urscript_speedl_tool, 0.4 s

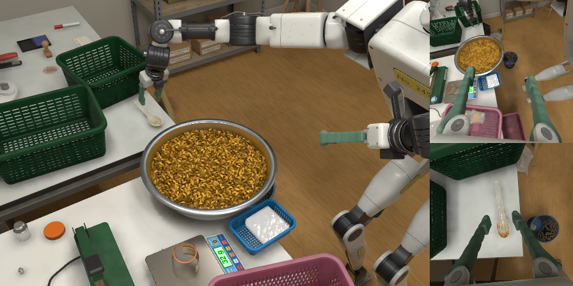R -241 982 1356, -23 92 32, 81 0 59, 52. L 315 640 732, -29 66 69, 96 20 22, 124. Camera 1089, 1 67 74, 100 -1 0

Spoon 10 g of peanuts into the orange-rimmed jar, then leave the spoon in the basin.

speedl(in_tool([0.024, -0.009, 0.099, -0.01, 0.00, 0.03]), a=5) # right
rq_move(182) # right
speedl(in_tool([0.000, 0.000, 0.000, 0.00, 0.00, 0.00]), a=5) # left
rq_move(0) # left
